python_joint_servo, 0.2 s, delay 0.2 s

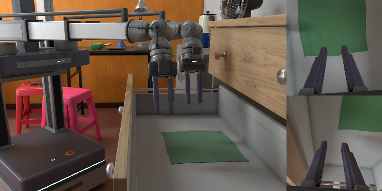R joints -13 199 232 -22 -76 59, 935 -51 699, 32 -30 -90, 69 73 0, 28. L joints 1 194 220 14 -76 134, 922 127 688, 24 -23 -94, -69 -73 0, 28. Torso joints 425. Camera 1357 -586 922, -66 70 -26, 73 68 0
right.servo_j([-0.230, 0.199, 0.232, -0.384, -1.325, 1.036])
right.gripper.move(0.028)
left.servo_j([0.013, 0.194, 0.220, 0.239, -1.331, 2.340])
left.gripper.move(0.028)
torso.move(0.425)

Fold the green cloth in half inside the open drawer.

torso.move(0.377)
